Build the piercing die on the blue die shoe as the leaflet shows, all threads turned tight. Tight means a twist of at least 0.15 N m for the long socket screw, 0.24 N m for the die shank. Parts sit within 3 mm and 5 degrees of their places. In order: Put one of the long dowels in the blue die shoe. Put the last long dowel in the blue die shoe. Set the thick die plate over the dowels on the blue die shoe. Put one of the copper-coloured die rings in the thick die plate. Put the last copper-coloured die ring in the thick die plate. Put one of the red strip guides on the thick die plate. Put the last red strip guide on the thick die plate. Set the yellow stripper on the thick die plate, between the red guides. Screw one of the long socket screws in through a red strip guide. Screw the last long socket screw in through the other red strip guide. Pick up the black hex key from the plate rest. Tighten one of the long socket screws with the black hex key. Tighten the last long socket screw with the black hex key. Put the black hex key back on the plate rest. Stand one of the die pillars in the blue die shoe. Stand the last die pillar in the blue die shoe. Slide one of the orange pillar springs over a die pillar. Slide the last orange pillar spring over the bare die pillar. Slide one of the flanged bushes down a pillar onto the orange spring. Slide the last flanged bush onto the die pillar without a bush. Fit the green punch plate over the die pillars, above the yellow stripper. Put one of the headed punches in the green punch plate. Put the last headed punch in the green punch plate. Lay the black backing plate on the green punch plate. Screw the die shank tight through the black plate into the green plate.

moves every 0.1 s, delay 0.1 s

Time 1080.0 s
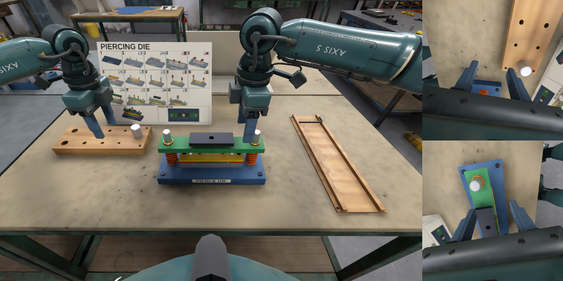C543 R527575336498600501508501400062e594529301 L431587355501600500508500600052e392537291 E500543

R562493479499494499500 L517523549501493499500
R562493479499494499500e548500462 L513518537502495500500
R563493479499495499500e545500458 L509512525502497501500
R563493479499495499500 L504505513501498500500
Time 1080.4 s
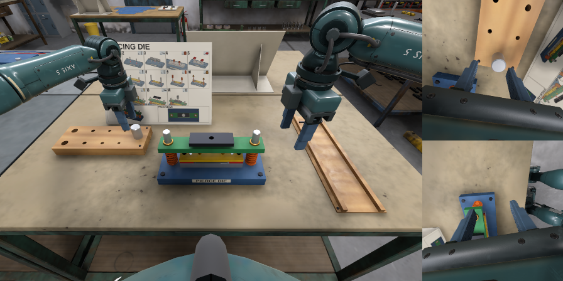C543 R553572328499600500516501401062e614529285 L436595371501600500500500600052e408540302 E500543

R561494480499494499500
R557494481499494499500
R550495483499495499500
R537496487
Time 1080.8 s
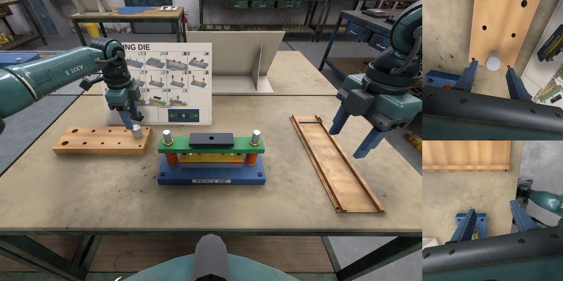C543 R576570320499600500524500403062e627532267 L437595373502600501499499600052e409540303 E500543

R525498492500498500500
R513499496
hold
hold
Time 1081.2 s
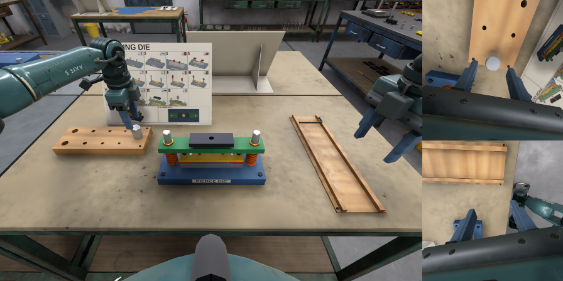C543 R583569318499600500526501403062e630533261 L437595373502600501499499600052e409540302 E500543

hold
L500509500
L500517501501501500500
L500523501
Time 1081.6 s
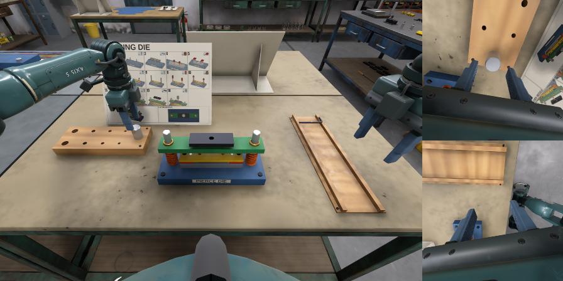C543 R583569318499600500525500403062e630533262 L437598373502600501500499600052e409542302 E500543

L500523500
L501521500
L501516500
L501509500
